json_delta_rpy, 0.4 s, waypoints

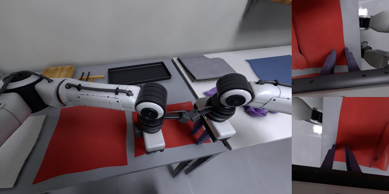R 344 -200 16, 0 0 -100, 98 18 0, 30. L 312 -13 16, 0 0 -100, -98 -18 0, 30. Base. Head 0 48. Camera 149 0 468, 67 0 -74, 0 -100 0

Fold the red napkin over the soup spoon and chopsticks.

{"right": {"position": {"x": -0.5, "y": 0.0, "z": -4.7}}, "left": {"position": {"x": -0.3, "y": 0.1, "z": -4.8}, "rotation": {"roll": -0.1, "pitch": 0.0, "yaw": 0.0}}, "base": {"forward": 0.0, "left": 0.1, "turn_left": 0.0}}
